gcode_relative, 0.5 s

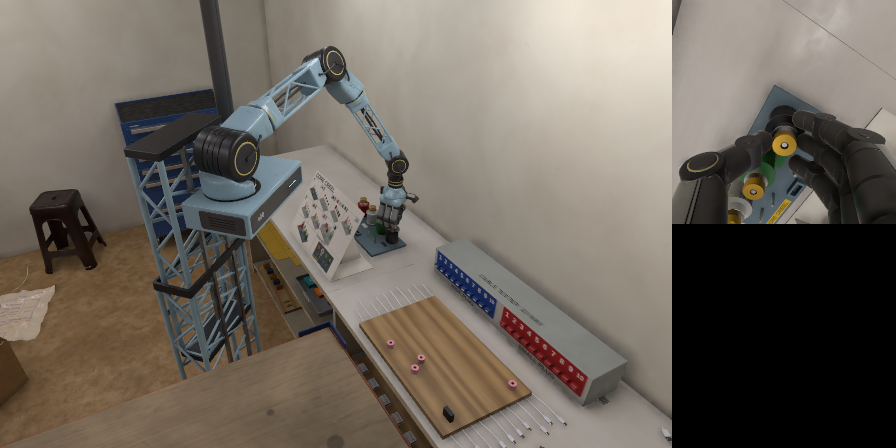R 390 623 109, 0 0 -100, -29 -96 0, 27, tips 0 -25 176, 30 18 177, 0 25 179, -30 17 177. Base. Camera 759 -1015 1156, -30 79 -53, 94 34 -2

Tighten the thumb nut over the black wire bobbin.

G91 G1 X-1.4 Y-1.9 Z0.1 A0.3 B-0.1 C55.2 S40.2
M100 (thumb) 0.0 -9.5 0.5
M100 (index) 0.0 10.0 1.0
M100 (middle) 0.0 5.9 0.6
M100 (ring) 0.0 11.0 1.0
M100 (base) 0.2 0.0 0.0
